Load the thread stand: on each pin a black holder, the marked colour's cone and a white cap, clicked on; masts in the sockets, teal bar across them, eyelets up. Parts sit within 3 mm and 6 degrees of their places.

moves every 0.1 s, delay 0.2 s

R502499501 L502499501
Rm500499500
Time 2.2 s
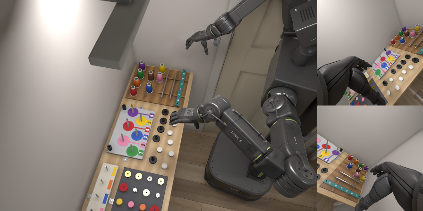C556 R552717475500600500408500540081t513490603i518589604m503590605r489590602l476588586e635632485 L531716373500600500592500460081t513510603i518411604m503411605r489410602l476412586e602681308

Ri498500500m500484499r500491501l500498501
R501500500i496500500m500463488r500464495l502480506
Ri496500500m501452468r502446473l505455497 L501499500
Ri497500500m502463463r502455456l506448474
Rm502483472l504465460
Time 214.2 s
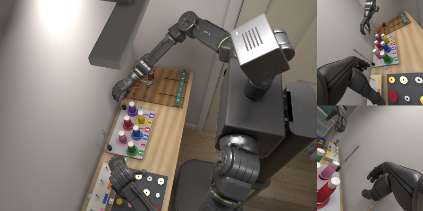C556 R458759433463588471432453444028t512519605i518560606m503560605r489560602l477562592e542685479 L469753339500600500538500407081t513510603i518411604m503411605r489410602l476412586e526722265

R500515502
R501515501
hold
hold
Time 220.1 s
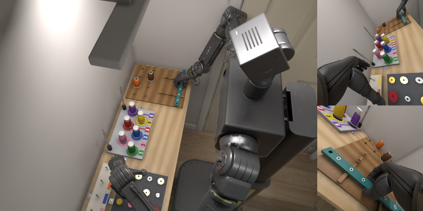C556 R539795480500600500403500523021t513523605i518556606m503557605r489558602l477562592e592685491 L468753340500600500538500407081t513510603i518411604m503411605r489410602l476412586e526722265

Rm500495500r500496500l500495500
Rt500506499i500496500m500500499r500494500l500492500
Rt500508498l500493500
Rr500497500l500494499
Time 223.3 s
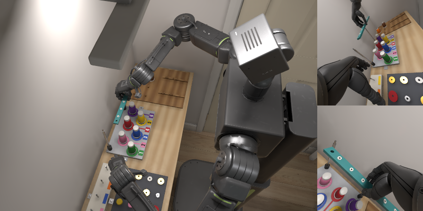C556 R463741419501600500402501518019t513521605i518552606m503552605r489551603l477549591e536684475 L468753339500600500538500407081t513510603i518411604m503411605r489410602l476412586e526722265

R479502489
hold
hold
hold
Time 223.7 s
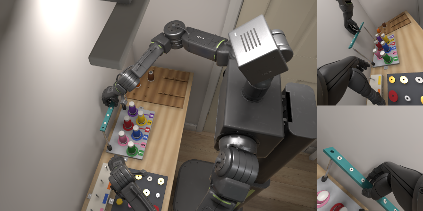C556 R451741412500600500402500517019t513521605i518552606m503552605r489551603l477549591e525685464 L468753339500600500538500407081t513510603i518411604m503411605r489410602l476412586e526723265

hold
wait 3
R502499501
R502499502
hold
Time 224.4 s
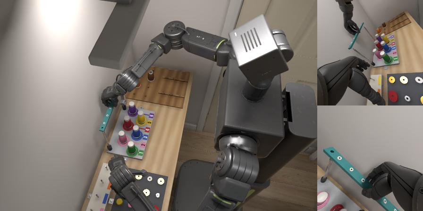C556 R451741412500600500402500517019t513521605i518552606m503552605r489551603l477549591e525685464 L468753339500600500538500407081t513510603i518411604m503411605r489410602l476412586e526723265

hold
R501499500
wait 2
R499502499499500500500
R497504498
R498505498498501500500
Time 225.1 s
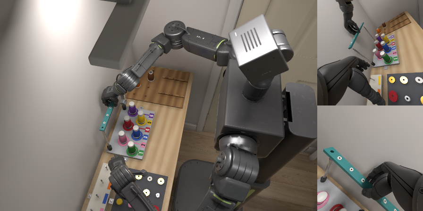C556 R451741412500600500402500517019t513521605i518552606m503552605r489551603l477549591e525685464 L468753339500600500538500407081t513510603i518411604m503411605r489410602l476412586e526723265

R499505500498501500500
R501505501497500501500
R502505501496500501500
R502503501
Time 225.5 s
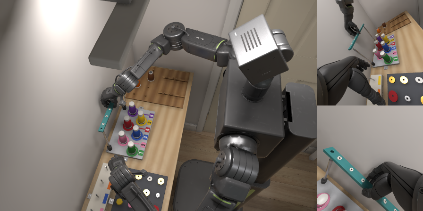C556 R450743412500600498402500518019t513521605i518552606m503552605r489551603l477549591e525686463 L468753339500600500538500407081t513510603i518411604m503411605r489410602l476412586e526723265

hold
hold
hold
R501499502
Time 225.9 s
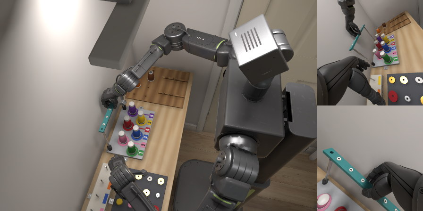C556 R450744412499600495402500518019t513521605i518552606m503552605r489551603l477549591e526687464 L468753339500600500538500407081t513510603i518411604m503411605r489410602l476412586e526723265

R502498503
R502498503
hold
hold
hold
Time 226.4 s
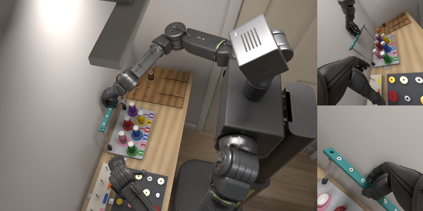C556 R450744413499600495402500518019t513521605i518552606m503552605r489551603l477549591e526687465 L468753339500600500538500407081t513510603i518411604m503411605r489410602l476412586e526723265

R501499501
R501500502
R501502502
R501504501
R501504501
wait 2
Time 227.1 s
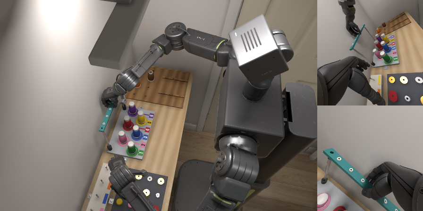C556 R450745413499600495402500518019t513521605i518552606m503552605r489551603l477549591e526687465 L468753339500600500538500407081t513510603i518411604m503411605r489410602l476412586e526723265

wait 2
R502500500t499503499i500498499r500499500
R502501500t500499500i500499500r500499500
Ri500501500m500501500r500501500l500501500
R501499500t500499500i500502500m500502500r500502500l500502500
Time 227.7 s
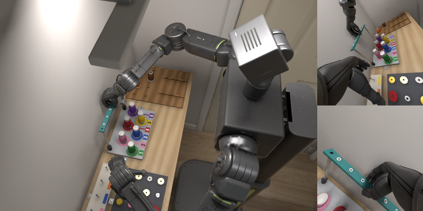C556 R450745413499600495402500518019t513521605i518552606m503552605r489551603l477549591e526688465 L468753339500600500538500407081t513510603i518411604m503411605r489410602l476412586e526723265

R501498500t500498500i500503500m500503500r500503500l500503500
R501496500t500497500i500503500m500504500r500503500l500504500
R501490500t500493500i500510500m500509500r500509500l500510501
R502484500t500496500m500509500r500509500l500512501
